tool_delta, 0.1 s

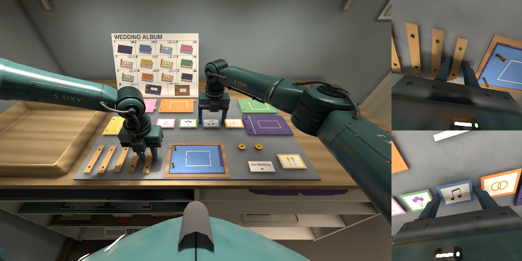R 66 410 484, 0 100 -1, 100 0 0, 82. L -154 410 303, 0 100 0, 100 0 -1, 31. Base. Head 0 44. Camera 438, 0 69 72, 100 0 0

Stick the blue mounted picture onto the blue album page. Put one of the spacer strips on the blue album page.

R500500500500500500486 L500500500500500500482 B500500500 E499500
